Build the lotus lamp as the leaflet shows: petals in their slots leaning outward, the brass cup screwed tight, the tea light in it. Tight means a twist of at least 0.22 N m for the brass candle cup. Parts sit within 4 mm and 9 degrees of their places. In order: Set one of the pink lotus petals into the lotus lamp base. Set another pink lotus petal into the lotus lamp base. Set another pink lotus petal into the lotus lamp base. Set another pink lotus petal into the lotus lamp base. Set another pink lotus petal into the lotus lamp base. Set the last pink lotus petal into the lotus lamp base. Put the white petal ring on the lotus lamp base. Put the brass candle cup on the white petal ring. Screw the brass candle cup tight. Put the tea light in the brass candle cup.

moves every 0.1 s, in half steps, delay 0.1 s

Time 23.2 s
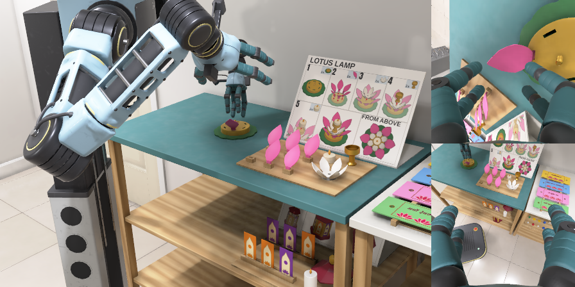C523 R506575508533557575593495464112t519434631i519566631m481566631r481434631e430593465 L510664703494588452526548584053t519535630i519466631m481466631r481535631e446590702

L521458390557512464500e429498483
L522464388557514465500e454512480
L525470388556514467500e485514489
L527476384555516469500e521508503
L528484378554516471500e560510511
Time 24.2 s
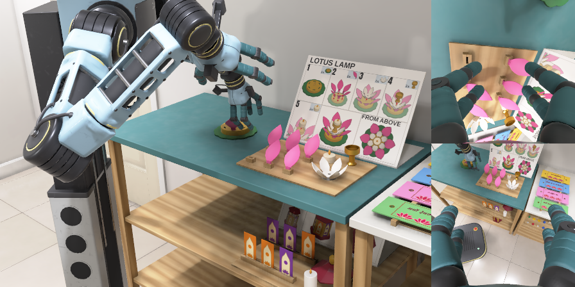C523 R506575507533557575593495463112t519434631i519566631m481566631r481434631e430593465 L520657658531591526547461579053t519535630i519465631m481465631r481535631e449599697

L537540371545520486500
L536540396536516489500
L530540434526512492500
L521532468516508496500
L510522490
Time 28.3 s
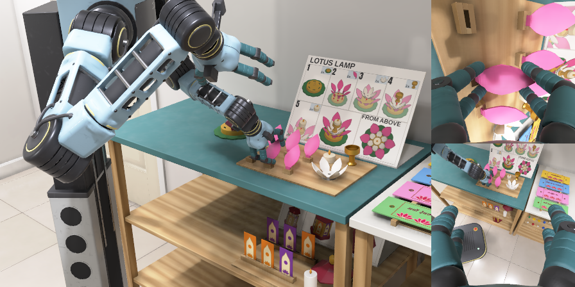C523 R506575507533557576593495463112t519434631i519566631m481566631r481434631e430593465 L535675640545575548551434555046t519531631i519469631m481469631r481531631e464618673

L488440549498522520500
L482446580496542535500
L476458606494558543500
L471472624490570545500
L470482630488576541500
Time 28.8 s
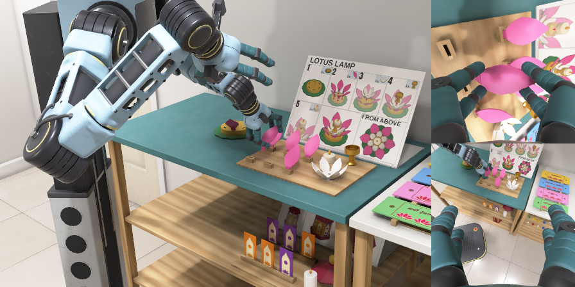C523 R506575507533557576593495464112t519434631i519566631m481566631r481434631e430593465 L533666651541583538570444544045t519531631i519469631m481469631r481531631e463607689

L469486627484578532500
L471486624481580521500
L473486620479578509500
L475484617476578498500
L475484617476574486500
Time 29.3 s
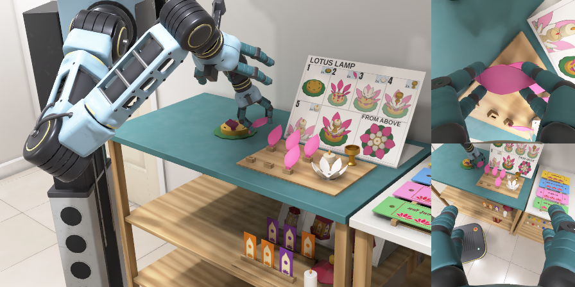C523 R506575508533557576593495464112t519434631i519566631m481566631r481434631e430593465 L527664676536593509593464502045t519531631i519469631m481469631r481531631e465562709

L472486618476572477500
L466492616477570468500e465490505
L462502614480568463500
L466518605482560460500
L473530588485552462500
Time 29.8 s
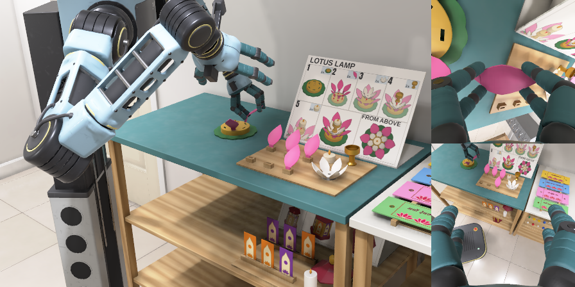C523 R506575507533557576593495464112t519434631i519566631m481566631r481434631e430593465 L523663698546585473577447464045t519531631i519469631m481469631r481531631e464548708

L481540558491534472500
L488540530496518484500
L494530510
L496516502499502497500
hold
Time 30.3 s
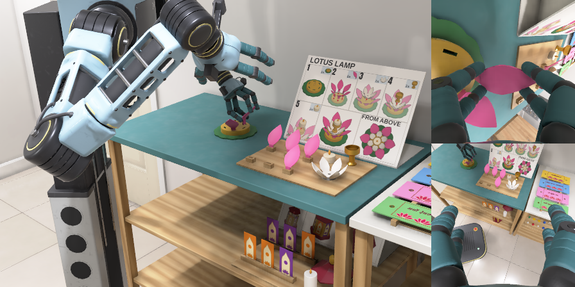C523 R506575508533557575593495464112t519434631i519566631m481566631r481434631e430593465 L520669710552573456556432453045t519531631i519469631m481469631r481531631e462563709

hold
hold
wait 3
L499496497
hold
hold
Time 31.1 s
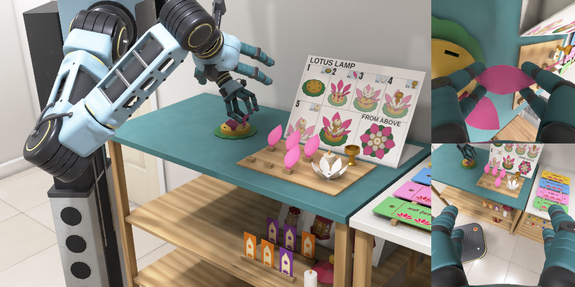C523 R506575508533557575593495464112t519434631i519566631m481566631r481434631e430593465 L520670710552573455556432453045t519531631i519469631m481469631r481531631e462564709

L499498497
hold
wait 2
L498502499
L497504498502502501500
L497508498
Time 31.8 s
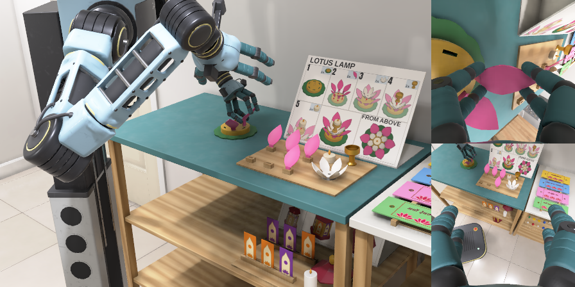C523 R506575508533557575593495463112t519434631i519566631m481566631r481434631e430593465 L520670710552573455556432453045t519531631i519469631m481469631r481531631e462564709

L497510498501502503500
L497512498
L498512499
L498512499
L498512499
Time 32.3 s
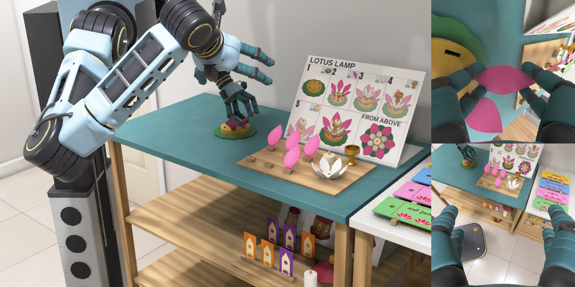C523 R506575508533557575593495463112t519434631i519566631m481566631r481434631e430593465 L520673709550574455556433452045t519531631i519469631m481469631r481531631e462566709

L498512499
L498512499
L498510499
hold
hold
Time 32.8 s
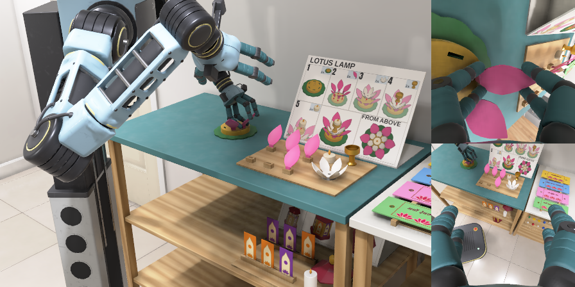C523 R506575508533557575593495464112t519434631i519566631m481566631r481434631e430593465 L520675709550574455556433452045t519531631i519469631m481469631r481531631e462569708

hold
hold
Lt500499500i500502500m500502500r500498500
L498498499t500499500i500501500m500499500r500499500
Lt500502500i500498500m500498500r500502500
Lt500503500i500497500m500497500r500503500
Lt500503500r500503500
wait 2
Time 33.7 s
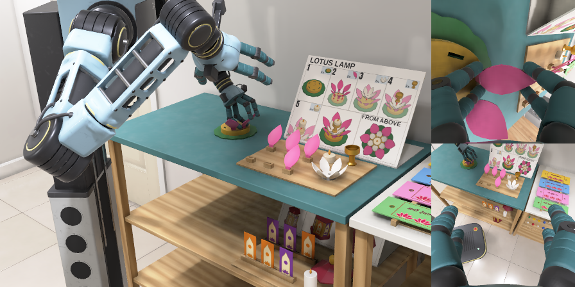C523 R506575508533557575593495463112t519434631i519566631m481566631r481434631e430593465 L520675709550574455556433452050t519533631i519467631m481466631r481534631e462569708

Li500499500r500501500
hold
L497498501
L493492505
L485480510
L479462509502498504500t500501500
L477442501504490509500
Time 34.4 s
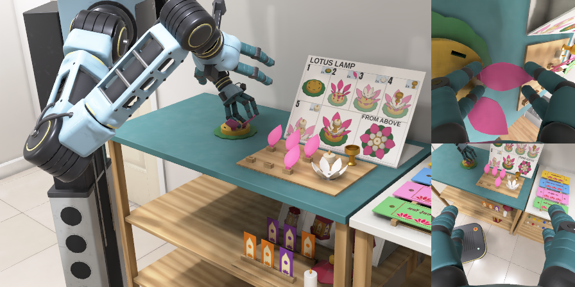C523 R506575508533557575593495464112t519434631i519566631m481566631r481434631e430593465 L518674710550574455556433452052t519534631i519466631m481466631r481535631e462568709

L483432477506480517500
L496428442507470525500
L510432414511460529500
L521434395512454532500
L524438385514450531500
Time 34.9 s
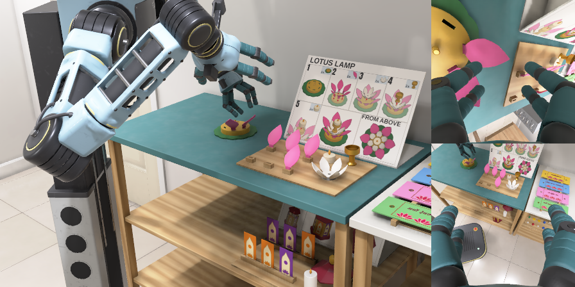C523 R506575508533557575593495463112t519434631i519566631m481566631r481434631e430593465 L518661702546583469573445461053t519535631i519466631m481466631r481535631e462548708

L527444380515448529500
L526452377516446525500e524468486
L528460373516444521500e517516503
L527470372517444514500
L530480370518442508500
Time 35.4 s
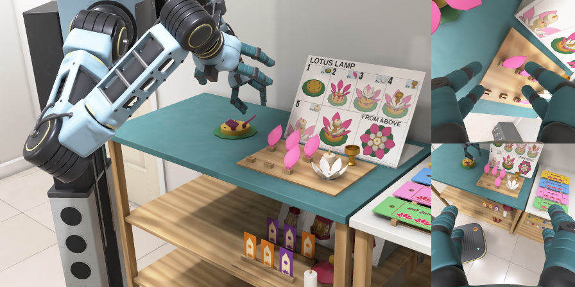C523 R506575507533557575593495463112t519434631i519566631m481566631r481434631e430593465 L524651678537593495592463488053t519535631i519466631m481466631r481535631e466537705

L531490373518440501500
L535498375518436492500e494808467
L536510373516434484500
L536524364516436477500
L537536353512438470500
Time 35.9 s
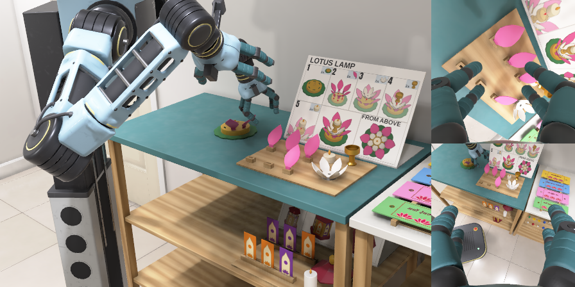C523 R506575508533557575593495464112t519434631i519566631m481566631r481434631e430593465 L531651653535591521589460524053t519535631i519466631m481466631r481535631e465583704

L538546352514440464500
L539552359511444460500
L540556378511452460500
L535554407508464466500
L530548443505478475500
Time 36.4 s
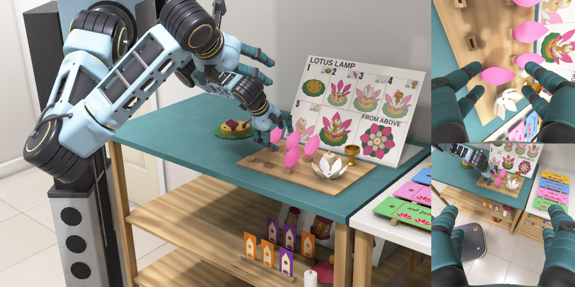C523 R506575507533557575593495463112t519434631i519566631m481566631r481434631e430593465 L539661627541580544561440551053t519535631i519465631m481465631r481535631e475616671

L521536471502488485500
L511522488500496491500
hold
L502504501
hold
